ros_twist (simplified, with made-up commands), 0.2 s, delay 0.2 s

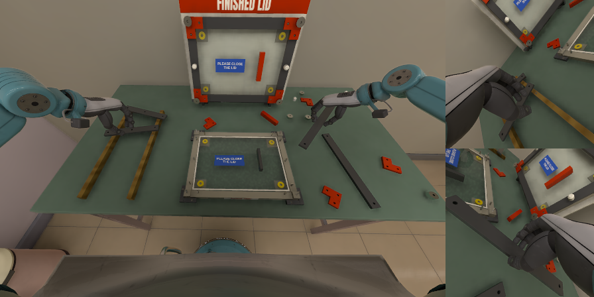R 579 -379 90, 0 0 -100, 67 74 0, 25, tips 14 26 124, 24 66 125, 6 66 125. L 496 323 139, 0 0 -100, -95 30 0, 19, tips 15 -30 124, 24 -63 125, 7 -63 125. Base. Head 0 55. Camera 161 2 500, 57 0 -82, 0 -100 0

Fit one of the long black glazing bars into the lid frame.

right_twist: {linear: {x: 0.000, y: 0.000, z: 0.000}, angular: {x: 0.00, y: 0.00, z: 0.00}}
right_gripper: {position: 0.011}
right_thumb: {thumb_x: 0.007, thumb_y: 0.003, thumb_z: -0.003}
right_index: {index_x: 0.006, index_y: -0.001, index_z: 0.002}
right_middle: {middle_x: 0.000, middle_y: 0.000, middle_z: 0.000}
left_twist: {linear: {x: 0.000, y: 0.000, z: 0.000}, angular: {x: 0.00, y: 0.00, z: 0.00}}
left_gripper: {position: 0.019}
left_thumb: {thumb_x: 0.000, thumb_y: 0.000, thumb_z: 0.000}
left_index: {index_x: 0.000, index_y: 0.000, index_z: 0.000}
left_middle: {middle_x: 0.000, middle_y: 0.000, middle_z: 0.000}
cmd_vel: {linear: {x: -0.002, y: 0.006}, angular: {z: -0.01}}
head: {pan: 0.00, tilt: 0.00}
